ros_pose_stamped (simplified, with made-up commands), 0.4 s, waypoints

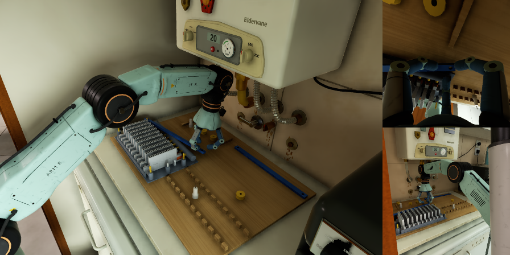R 581 55 38, -18 4 -98, -24 -97 1, 35, tips 0 -26 132, 22 13 133, -22 13 132. Base. Camera 119 -526 580, 50 69 -53, 82 -58 1
pose: {position: {x: 0.5813, y: 0.0548, z: 0.0383}, orientation: {x: -0.988, y: 0.120, z: 0.092, w: 0.008}}
gripper: {position: 0.0353}
thumb: {thumb_x: 0.0000, thumb_y: -0.0258, thumb_z: 0.1324}
index: {index_x: 0.0224, index_y: 0.0130, index_z: 0.1326}
middle: {middle_x: -0.0220, middle_y: 0.0126, middle_z: 0.1323}
base: {forward: 0.0000, left: 0.0000, turn_left: 0.000}

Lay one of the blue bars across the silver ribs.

pose: {position: {x: 0.5802, y: 0.0548, z: 0.0204}, orientation: {x: -0.988, y: 0.116, z: 0.099, w: 0.010}}
thumb: {thumb_x: 0.0000, thumb_y: -0.0253, thumb_z: 0.1326}
index: {index_x: 0.0224, index_y: 0.0126, index_z: 0.1325}
middle: {middle_x: -0.0221, middle_y: 0.0127, middle_z: 0.1322}
base: {forward: -0.0001, left: -0.0001, turn_left: 0.000}
